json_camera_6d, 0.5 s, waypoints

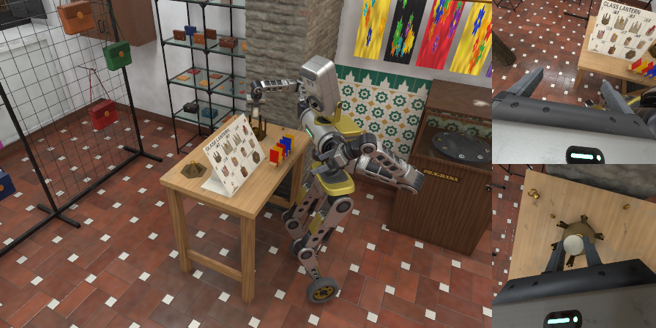R 61 -344 2203, 0 50 86, 100 0 0, 33. L 287 1 1375, -73 36 59, 40 -47 78, 110. Base. Camera 1223, -1 -81 -59
{"right": {"position": [0.061, -0.344, 2.203], "rotation": [-0.003, -0.864, 0.503, 1.000, -0.002, 0.001], "gripper": 0.033}, "left": {"position": [0.287, 0.001, 1.375], "rotation": [-0.560, -0.804, -0.201, 0.399, -0.474, 0.785], "gripper": 0.110}, "base": [0.000, 0.000, 0.000]}

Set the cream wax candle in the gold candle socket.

{"right": {"position": [0.062, -0.299, 2.236], "rotation": [-0.005, -0.862, 0.506, 1.000, -0.004, 0.002], "gripper": 0.023}, "left": {"position": [0.287, 0.001, 1.375], "rotation": [-0.559, -0.804, -0.201, 0.399, -0.473, 0.785], "gripper": 0.110}, "base": [-0.001, 0.000, 0.000]}
